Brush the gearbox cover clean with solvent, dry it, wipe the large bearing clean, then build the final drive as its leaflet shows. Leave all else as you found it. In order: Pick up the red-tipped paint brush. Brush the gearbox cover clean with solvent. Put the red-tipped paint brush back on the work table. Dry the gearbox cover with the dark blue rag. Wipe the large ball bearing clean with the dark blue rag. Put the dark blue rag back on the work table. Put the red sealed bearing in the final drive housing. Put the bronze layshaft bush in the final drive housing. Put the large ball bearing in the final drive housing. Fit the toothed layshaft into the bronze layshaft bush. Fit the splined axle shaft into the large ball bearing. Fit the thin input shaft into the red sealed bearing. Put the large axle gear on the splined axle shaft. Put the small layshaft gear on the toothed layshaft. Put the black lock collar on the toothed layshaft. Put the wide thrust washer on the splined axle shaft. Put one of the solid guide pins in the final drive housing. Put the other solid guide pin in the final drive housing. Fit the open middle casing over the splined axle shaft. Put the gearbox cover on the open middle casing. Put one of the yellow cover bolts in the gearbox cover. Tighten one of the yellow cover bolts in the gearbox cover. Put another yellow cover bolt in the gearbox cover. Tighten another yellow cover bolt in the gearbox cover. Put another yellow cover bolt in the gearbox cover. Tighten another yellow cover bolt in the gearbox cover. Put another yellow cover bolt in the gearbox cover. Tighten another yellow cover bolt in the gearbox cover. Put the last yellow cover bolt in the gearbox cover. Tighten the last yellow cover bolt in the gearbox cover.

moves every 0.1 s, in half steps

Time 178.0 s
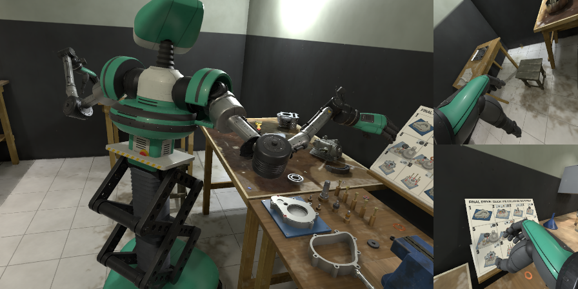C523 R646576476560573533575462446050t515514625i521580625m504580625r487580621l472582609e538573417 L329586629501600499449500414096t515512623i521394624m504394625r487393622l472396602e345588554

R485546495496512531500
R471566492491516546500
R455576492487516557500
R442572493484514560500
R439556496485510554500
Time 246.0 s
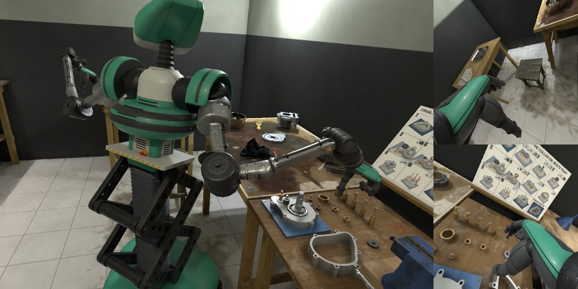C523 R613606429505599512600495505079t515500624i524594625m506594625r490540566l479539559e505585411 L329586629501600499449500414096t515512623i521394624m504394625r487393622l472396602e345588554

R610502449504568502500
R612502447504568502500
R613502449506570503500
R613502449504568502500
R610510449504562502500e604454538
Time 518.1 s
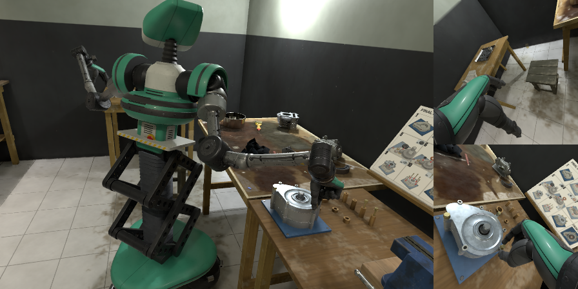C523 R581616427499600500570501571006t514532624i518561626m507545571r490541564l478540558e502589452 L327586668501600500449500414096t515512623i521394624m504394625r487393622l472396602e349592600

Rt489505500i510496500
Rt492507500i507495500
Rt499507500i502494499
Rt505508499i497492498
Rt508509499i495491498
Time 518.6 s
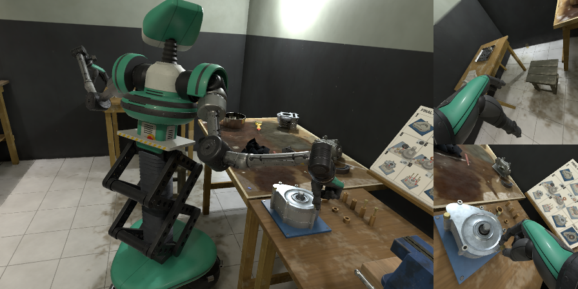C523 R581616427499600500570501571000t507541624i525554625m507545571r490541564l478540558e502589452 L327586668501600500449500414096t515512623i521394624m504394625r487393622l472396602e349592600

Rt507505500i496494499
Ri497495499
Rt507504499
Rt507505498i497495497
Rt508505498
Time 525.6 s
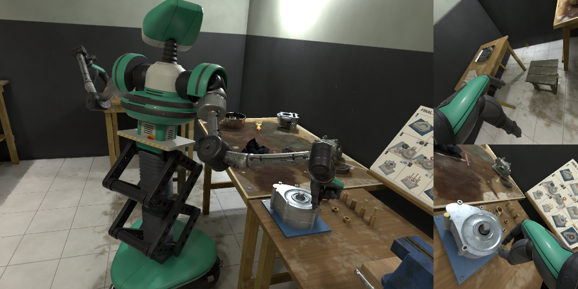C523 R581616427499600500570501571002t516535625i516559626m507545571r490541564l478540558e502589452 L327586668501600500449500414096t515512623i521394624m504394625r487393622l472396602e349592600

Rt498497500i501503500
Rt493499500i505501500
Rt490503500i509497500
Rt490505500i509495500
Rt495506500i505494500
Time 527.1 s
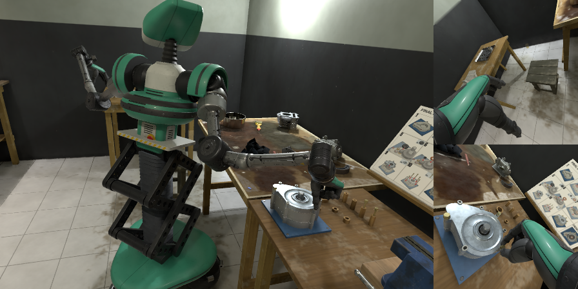C523 R581616427499600500570501571000t512538625i518557626m507545571r490541564l478540558e502589452 L327586668501600500449500414096t515512623i521394624m504394625r487393622l472396602e349592600

Rt507508497
hold
Rt503498500i500502500
Rt502495500i500505500
Rt500495500
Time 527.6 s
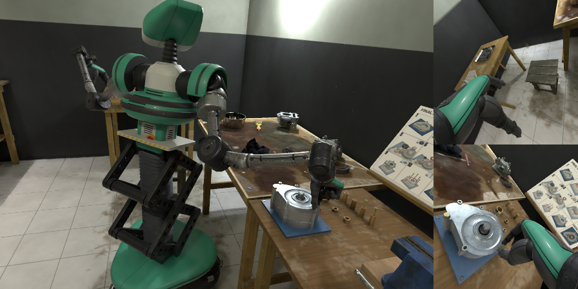C523 R581616427499600500570501571004t516534625i516560626m507545571r490541564l478540558e502589452 L327586668501600500449500414096t515512623i521394624m504394625r487393622l472396602e349592600

R500500500t495497500i503502500
Rt491501500i507499500
Rt490505500i510496500
Rt493507500i507494500
Rt499507499i502493499
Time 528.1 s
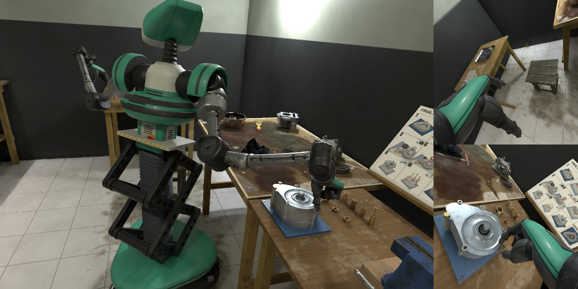C523 R581616427499600500570501571000t505537625i526557626m507545571r490541564l478540558e502589452 L327586668501600500449500414096t515512623i521394624m504394625r487393622l472396602e349592600

Rt504508499i497492498
Rt507508499i495491498
Rt507504500i496495499
hold
Rt507504499i498495498
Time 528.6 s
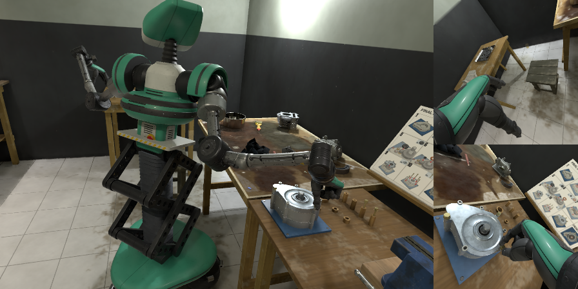C523 R581616427499600500570501571000t508540625i522554626m507545571r490541564l478540558e502589452 L327586668501600500449500414096t515512623i521394624m504394625r487393622l472396602e349592600

Ri497495498
Rt508505498
Rt508506498i497494497
Ri498493497
Rt507508497i498492497
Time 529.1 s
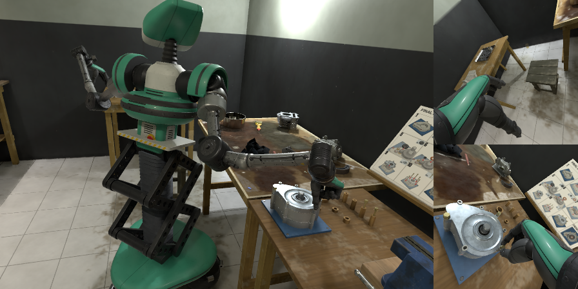C523 R581616427499600500570501571000t512537625i518557626m507545571r490541564l478540558e502589452 L327586668501600500449500414096t515512623i521394624m504394625r487393622l472396602e349592600

hold
Rt504499500i499501500
Rt503496500i499504500
Rt502495500i499504500
Rt498497500i502503500
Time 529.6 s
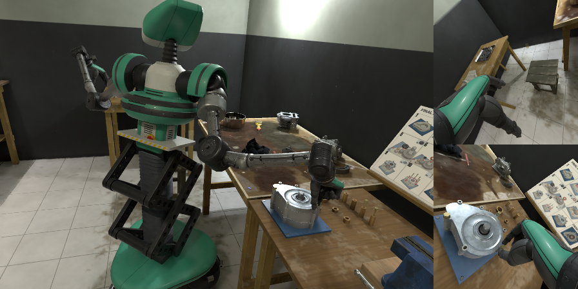C523 R581616427499600500570501571005t516533625i515561626m507545571r490541564l478540558e502589452 L327586668501600500449500414096t515512623i521394624m504394625r487393622l472396602e349592600

Rt492500500i506500500
Rt489503500i509497500
Rt490505500i509495500
Rt496506499i504494499
Rt503508499i499493498
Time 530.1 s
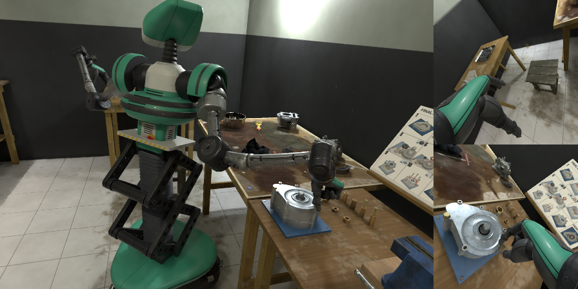C523 R581616427499600500570501571000t504538624i526555626m507545571r490541564l478540558e502589452 L327586668501600500449500414096t515512623i521394624m504394625r487393622l472396602e349592600

Rt507509499i495491498
Rt508506500i496494499
Rt507504500
Rt507504499i498495498
Ri497495498
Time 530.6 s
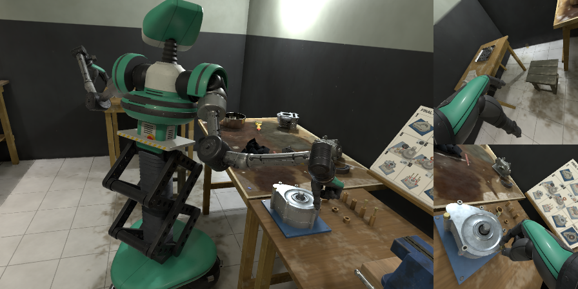C523 R581616427499600500570501571000t509540625i522555626m507545571r490541564l478540558e502589452 L327586668501600500449500414096t515512623i521394624m504394625r487393622l472396602e349592600

Rt507505498
Rt508506498i497494497
Ri497493497
Rt508507497i497493497
hold
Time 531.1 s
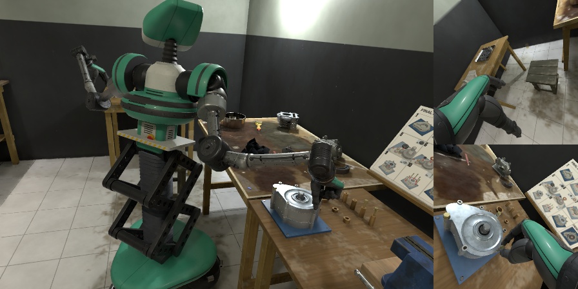C523 R581616427499600500570501571000t513537625i517557626m507545571r490541564l478540558e502589452 L327586668501600500449500414096t515512623i521394624m504394625r487393622l472396602e349592600

Rt504500500i499500500
Rt502498500i499502500
Rt501495500i499505500
Rt499496500i500503500
Rt495498500i505502500
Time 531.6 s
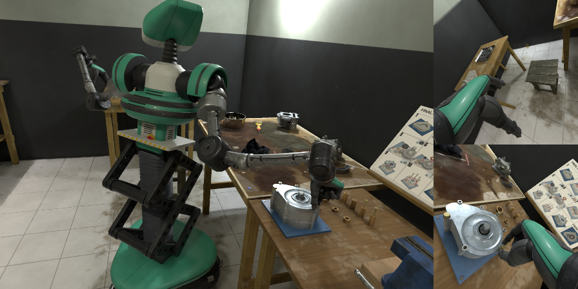C523 R581616427499600500570501571006t515532625i516561626m507545571r490541564l478540558e502589452 L327586668501600500449500414096t515512623i521394624m504394625r487393622l472396602e349592600

Rt491502500i509498500
Rt490505500i510496500
Rt494506500i506494500
Rt500507499i501493499
Rt505509499i496491498
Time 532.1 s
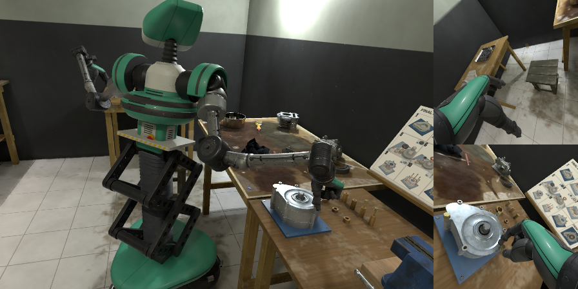C523 R581616427499600500570501571000t506539624i526554626m507545571r490541564l478540558e502589452 L327586668501600500449500414096t515512623i521394624m504394625r487393622l472396602e349592600

Rt507509499i495491498
R500500500t507504500i496495499
hold
Rt507504499
Rt507505498i497495497
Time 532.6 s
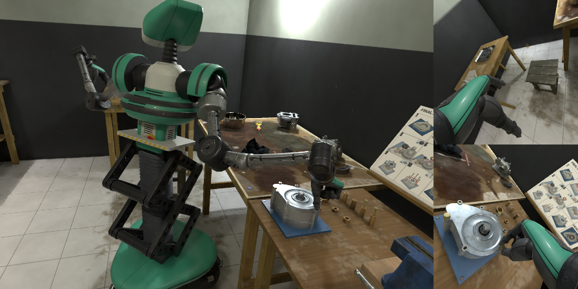C523 R581616427499600500570501571000t509539625i522555627m507545571r490541564l478540558e502589452 L327586668501600500449500414096t515512623i521394624m504394625r487393622l472396602e349592600

Rt508506498
Ri497494497
Rt508507497i497493497
hold
hold
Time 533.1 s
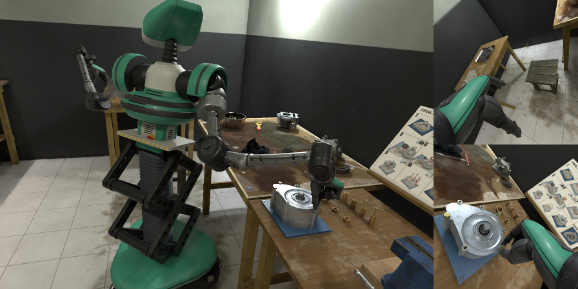C523 R581616427499600500570501571000t514537624i516557626m507545571r490541564l478540558e502589452 L327586668501600500449500414096t515512623i521394624m504394625r487393622l472396602e349592600

Rt503499500i499501500
Rt502496500i499504500
Rt501495500i499504500
Rt497497500i503503500
Rt492500500i507500500
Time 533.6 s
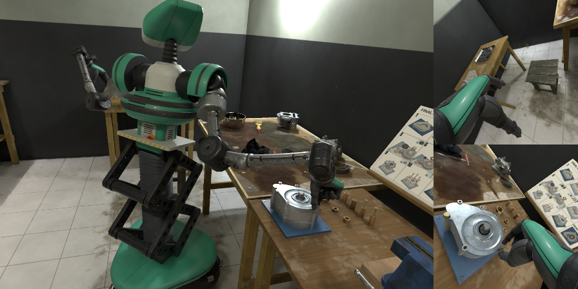C523 R581616427499600500570501571006t514532625i517561626m507545571r490541564l478540558e502589452 L327586668501600500449500414096t515512623i521394624m504394625r487393622l472396602e349592600

Rt489504500i510497500
Rt491505500i508495500
Rt497507500i503494500
Rt504508499i498492498
Rt507509499i495491498
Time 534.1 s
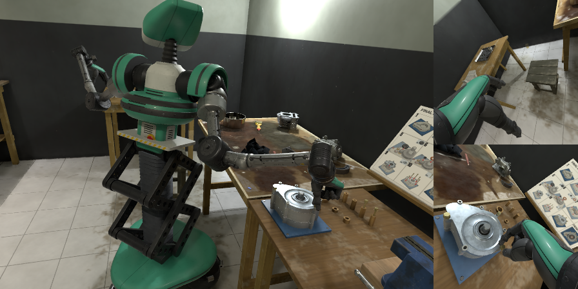C523 R581616427499600500570501571000t507541624i525554626m507545571r490541564l478540558e502589452 L327586668501600500449500414096t515512623i521394624m504394625r487393622l472396602e349592600

Rt508505499
Ri497495499
Rt507504499
Rt507505499i497495498
Rt507505498i497494497
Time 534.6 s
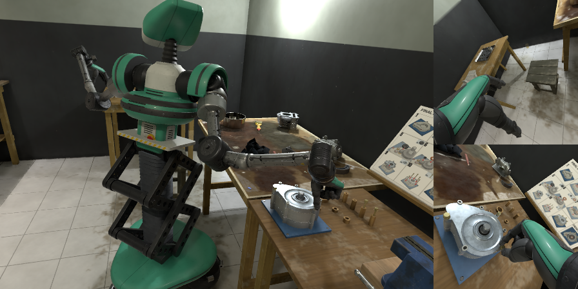C523 R581616427499600500570501571000t509539625i521555627m507545571r490541564l478540558e502589452 L327586668501600500449500414096t515512623i521394624m504394625r487393622l472396602e349592600

Rt508506498i497494497
Ri497493497
Rt508507497
hold
Rt504499500i499500500
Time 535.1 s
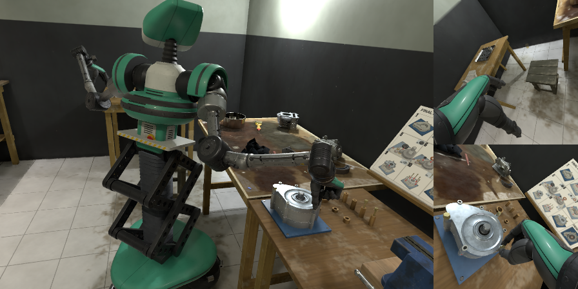C523 R581616427499600500570501571000t515537624i516557626m507545571r490541564l478540558e502589452 L327586668501600500449500414096t515512623i521394624m504394625r487393622l472396602e349592600

Rt502497500i499503500
Rt501496500i499505500
Rt498497500i501503500
Rt493499500i505501500
Rt490502500i509497500
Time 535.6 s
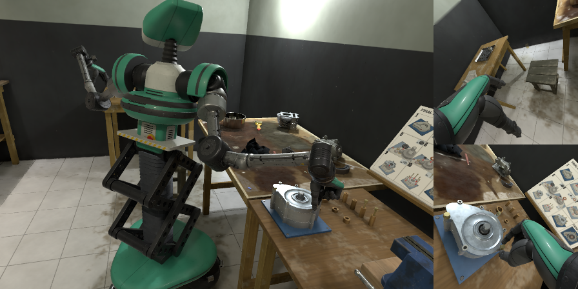C523 R581616427499600500570501571005t511533625i519561626m507545571r490541564l478540558e502589452 L327586668501600500449500414096t515512623i521394624m504394625r487393622l472396602e349592600

Rt490505500i509495500
Rt495506500i505495499
Rt502507500i500493499
Rt506509499i496492498
Rt508508499i496492498
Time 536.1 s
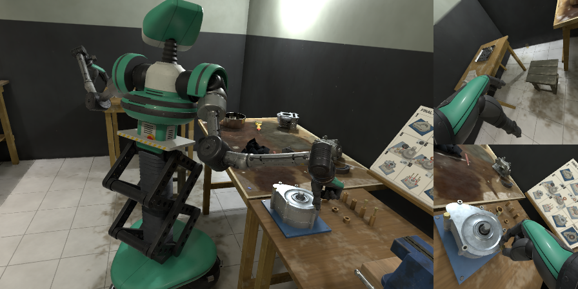C523 R581616427499600500570501571000t507541625i524554626m507545571r490541564l478540558e502589452 L327586668501600500449500414096t515512623i521394624m504394625r487393622l472396602e349592600

R500500500t507504499i497495498
Ri497495498
Rt507504499
Ri497495498
Rt508506498i497494498
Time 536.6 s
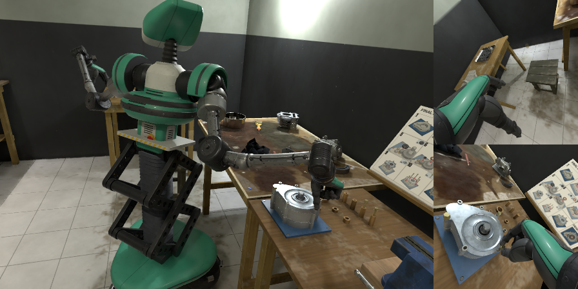C523 R581616427499600500570501571000t509539625i521556626m507545571r490541564l478540558e502589452 L327586668501600500449500414096t515512623i521394624m504394625r487393622l472396602e349592600

Ri497494497
Rt508507497i497493497
hold
hold
Rt502498500i499502500
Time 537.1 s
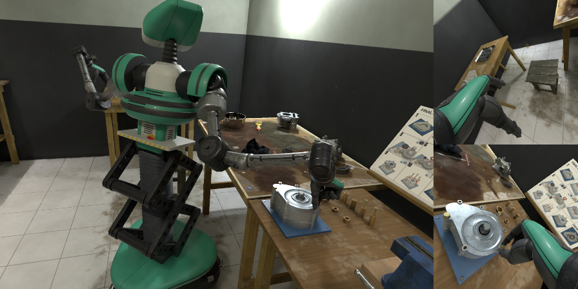C523 R581616427499600500570501571000t514537625i516557626m507545571r490541564l478540558e502589452 L327586668501600500449500414096t515512623i521394624m504394625r487393622l472396602e349592600

Rt502495500i499505500
Rt501496500i500504500
Rt496498500i504502500
Rt491501500i508499500
Rt489504500i510496500
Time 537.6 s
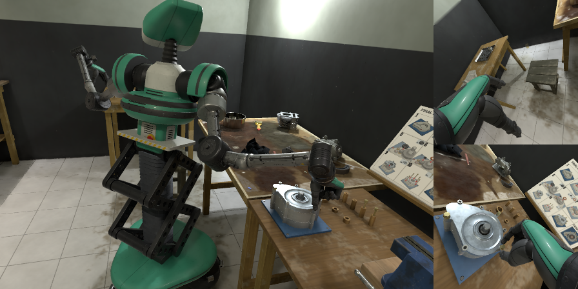C523 R581616427499600500570501571005t509533625i522561626m507545571r490541564l478540558e502589452 L327586668501600500449500414096t515512623i521394624m504394625r487393622l472396602e349592600

Rt493506500i507495500
Rt499507499i502494499
Rt505508499i497492498
Rt507509499i495491498
Rt507505500i496494499
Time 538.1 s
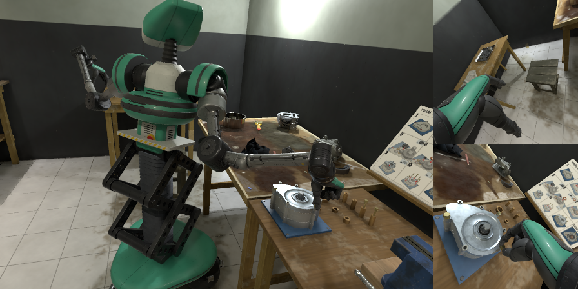C523 R581616427499600500570501571000t507541624i523554626m507545571r490541564l478540558e502589452 L327586668501600500449500414096t515512623i521394624m504394625r487393622l472396602e349592600

Ri497495499
Rt507504499
Rt507505498i497495497
Rt508505498i497494497
Ri497494497
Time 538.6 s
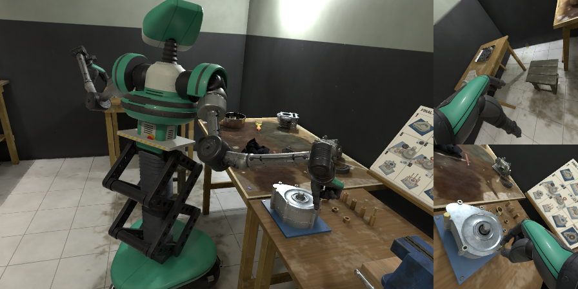C523 R581616427499600500570501571000t510538625i520556626m507545571r490541564l478540558e502589452 L327586668501600500449500414096t515512623i521394624m504394625r487393622l472396602e349592600

Rt507507498i497493498
Rt507508497
hold
Rt503499500i499501500
Rt502496500i499504500
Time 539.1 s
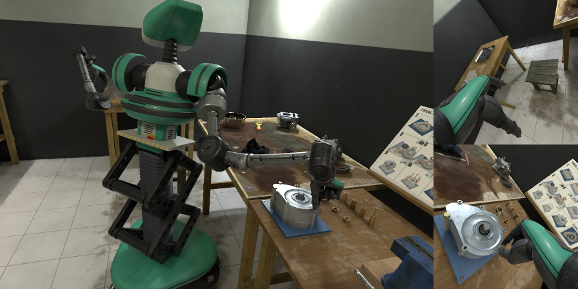C523 R581616427499600500570501571001t515536625i516558627m507545571r490541564l478540558e502589452 L327586668501600500449500414096t515512623i521394624m504394625r487393622l472396602e349592600

Rt502495500i499504499
Rt498497500i502503500
Rt493500500i506500500
Rt489503500i509497500
Rt490505500i509495500
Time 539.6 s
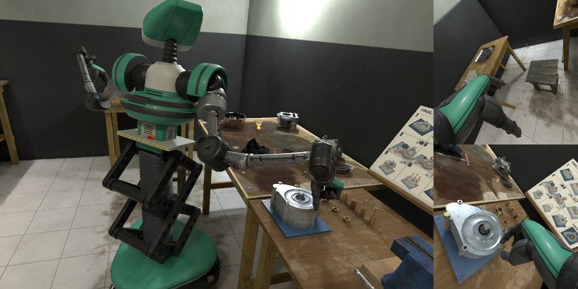C523 R581616427499600500570501571003t507534625i523559626m507545571r490541564l478540558e502589452 L327586668501600500449500414096t515512623i521394624m504394625r487393622l472396602e349592600

R500500500t496506499i504494499
Rt503508499i499493498
Rt507509499i495491498
Rt508506500i496494499
Rt507504500
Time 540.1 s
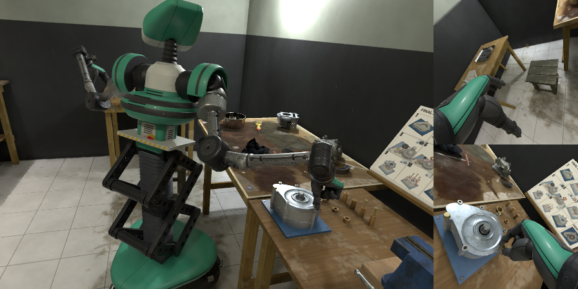C523 R581616427499600500570501571000t508540625i523554626m507545571r490541564l478540558e502589452 L327586668501600500449500414096t515512623i521394624m504394625r487393622l472396602e349592600

Rt507504499i498495498
Ri497495498
Rt507505498
Rt508506498i497494497
Ri497493497
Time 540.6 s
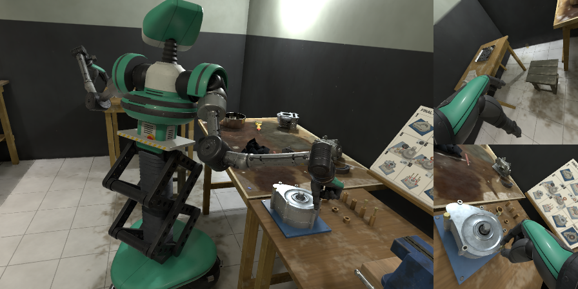C523 R581616427499600500570501571000t511538625i519556626m507545571r490541564l478540558e502589452 L327586668501600500449500414096t515512623i521394624m504394625r487393622l472396602e349592600

Rt507507497i497493497
Rt507508497
Rt504500500i499500500
Rt503497500i500502500
Rt502495500i500504500
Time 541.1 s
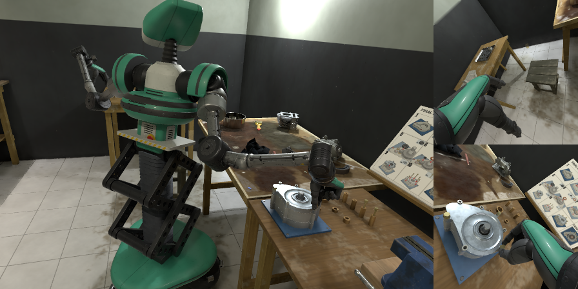C523 R581616427499600500570501571002t516535625i516559626m507545571r490541564l478540558e502589452 L327586668501600500449500414096t515512623i521394624m504394625r487393622l472396602e349592600

Rt499496500
Rt494498500i504502500
Rt490502500i508498500
Rt490505500i510496500
Rt494506500i506494500
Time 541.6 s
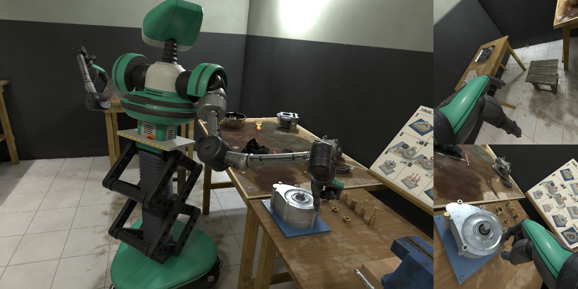C523 R581616427499600500570501571002t505535625i525558626m507545571r490541564l478540558e502589452 L327586668501600500449500414096t515512623i521394624m504394625r487393622l472396602e349592600

Rt500507499i501494499
Rt505509499i496492498
Rt507509499i495491498
Rt507504500i497495499
Ri498495498
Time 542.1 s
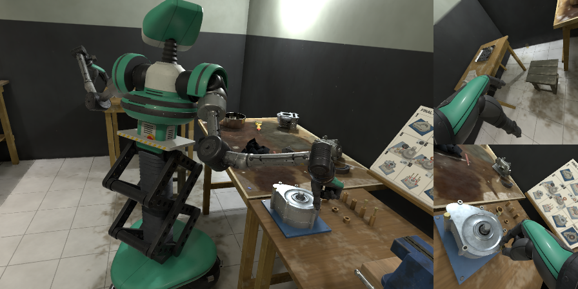C523 R581616427499600500570501571000t508540625i523554626m507545571r490541564l478540558e502589452 L327586668501600500449500414096t515512623i521394624m504394625r487393622l472396602e349592600

Rt507504499i497495498
Rt507505498
Rt508505498i497494498
Ri497493497
Rt507507498
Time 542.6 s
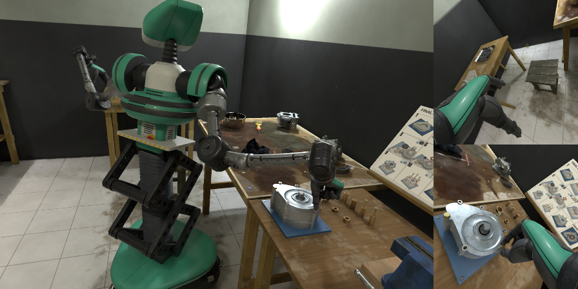C523 R581616427499600500570501571000t512537625i518557626m507545571r490541564l478540558e502589452 L327586668501600500449500414096t515512623i521394624m504394625r487393622l472396602e349592600

Rt507508497i498492497
hold
Rt503499500i499501500
Rt502496500i499504500
Rt501495500i499504500
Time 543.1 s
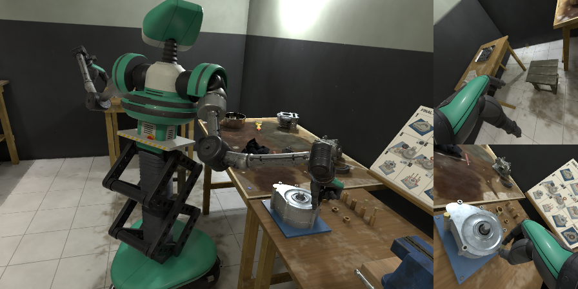C523 R581616427499600500570501571003t515534625i515560626m507545571r490541564l478540558e502589452 L327586668501600500449500414096t515512623i521394624m504394625r487393622l472396602e349592600

R500500500t497497500i503503500
Rt492500500i507500500
Rt489504500i510497500
Rt491506500i508495500
Rt498507499i503494499
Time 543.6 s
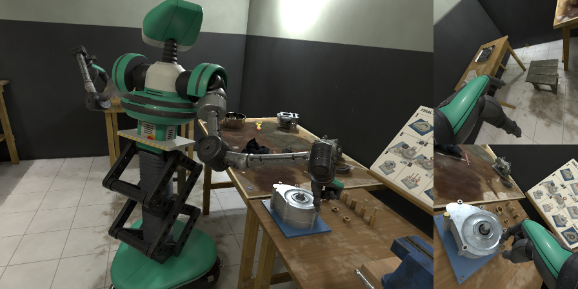C523 R581616427499600500570501571000t504536625i526558626m507545571r490541564l478540558e502589452 L327586668501600500449500414096t515512623i521394624m504394625r487393622l472396602e349592600

Rt504508499i498492498
Rt508509499i496491498
Rt508505500i496494499
hold
Rt507504499i497495498
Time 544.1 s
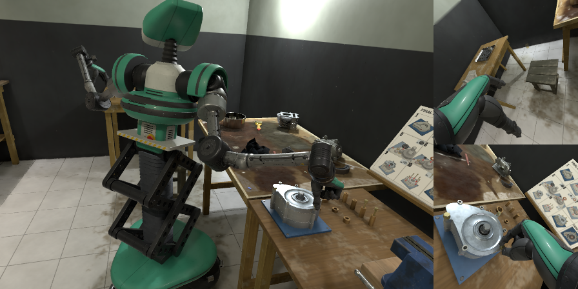C523 R581616427499600500570501571000t508540625i523554627m507545571r490541564l478540558e502589452 L327586668501600500449500414096t515512623i521394624m504394625r487393622l472396602e349592600

Ri497495497
Rt508505498i497494497
Ri497494497
Rt508507497i497493497
hold
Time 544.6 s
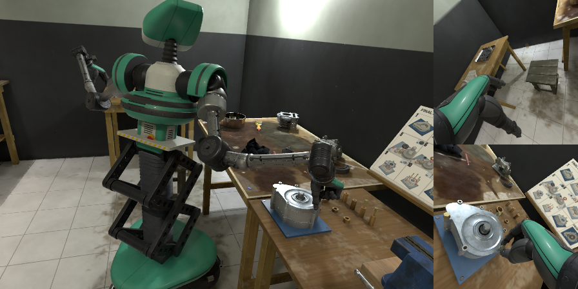C523 R581616427499600500570501571000t512537625i517557626m507545571r490541564l478540558e502589452 L327586668501600500449500414096t515512623i521394624m504394625r487393622l472396602e349592600

Ri499492498
Rt503499500i499500500
Rt503497500i499503500
Rt502495500i499504500
Rt499497500i501503500
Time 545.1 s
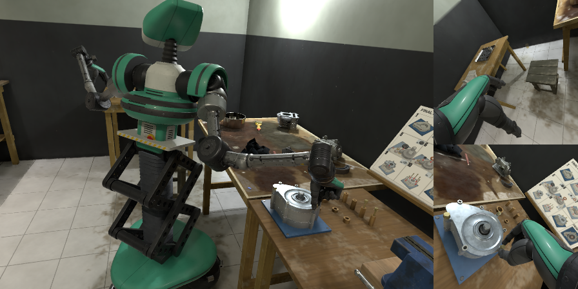C523 R581616427499600500570501571005t516533625i515560626m507545571r490541564l478540558e502589452 L327586668501600500449500414096t515512623i521394624m504394625r487393622l472396602e349592600

Rt494499500i506501500
R500500500t490503500i509498500
Rt490505500i509495500
Rt495506500i505495500
Rt501507500i500493499
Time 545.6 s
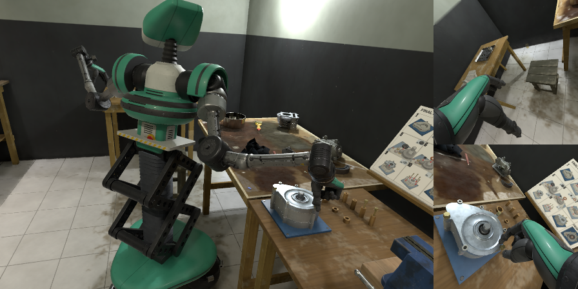C523 R581616427499600500570501571000t505538625i526556626m507545571r490541564l478540558e502589452 L327586668501600500449500414096t515512623i521394624m504394625r487393622l472396602e349592600

Rt506509499i496491498
Rt507508498i495491497
Rt507504499i497495498
Ri497495498
Rt507504499
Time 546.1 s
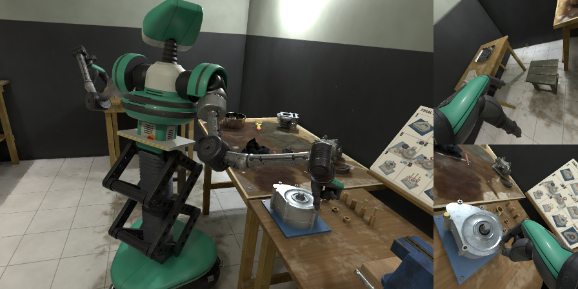C523 R581616427499600500570501571000t508540625i522555626m507545571r490541564l478540558e502589452 L327586668501600500449500414096t515512623i521394624m504394625r487393622l472396602e349592600

Rt507505499i497495498
Rt508506498i497494497
Ri497494497
Rt508507497i497493497
hold
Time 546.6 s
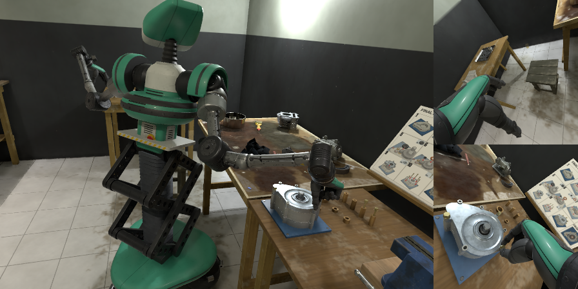C523 R581616427499600500570501571000t513537625i517557626m507545571r490541564l478540558e502589452 L327586668501600500449500414096t515512623i521394624m504394625r487393622l472396602e349592600

hold
Rt502498500i499502500
Rt502495500i500505500
Rt500496500
Rt496498500i504502500
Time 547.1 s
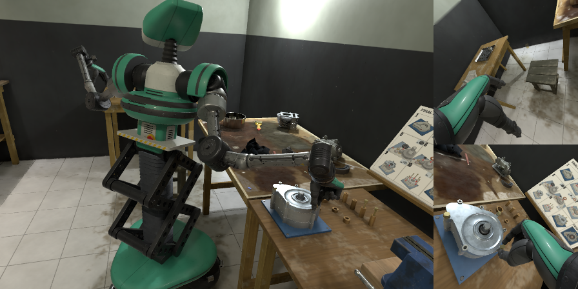C523 R581616427499600500570501571006t515533625i516561626m507545571r490541564l478540558e502589452 L327586668501600500449500414096t515512623i521394624m504394625r487393622l472396602e349592600

Rt491501500i507499500
Rt489504500i509496500
Rt493506500i507494500
Rt499507500i502494500
Rt505508499i498492498
